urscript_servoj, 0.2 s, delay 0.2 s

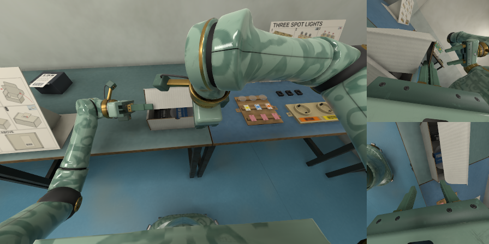R joints 102 22 -74 130 132 -140 66, 410 -60 202, 37 -1 -93, 93 1 37, 60. L joints 33 18 -7 95 138 -98 3, 504 96 144, 0 -100 1, -77 1 64, 2. Torso joints 243. Base. Camera 182 -4 468, 60 -4 -80, -6 -100 0
servoj([1.7820, 0.3858, -1.2895, 2.2634, 2.3107, -2.4377, 1.1500]) # right
rq_move(115) # right
servoj([0.5815, 0.3151, -0.1208, 1.6500, 2.4110, -1.7136, 0.0497]) # left
rq_move(251) # left
set_torso([0.243])
set_base([0.000, 0.000, 0.0000])

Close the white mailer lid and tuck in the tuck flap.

servoj([1.7806, 0.3858, -1.2892, 2.2622, 2.3098, -2.4382, 1.1487]) # right
servoj([0.5425, 0.3482, -0.1330, 1.7253, 2.4190, -1.6499, 0.2450]) # left
rq_move(193) # left
set_base([0.000, 0.000, -0.0002])
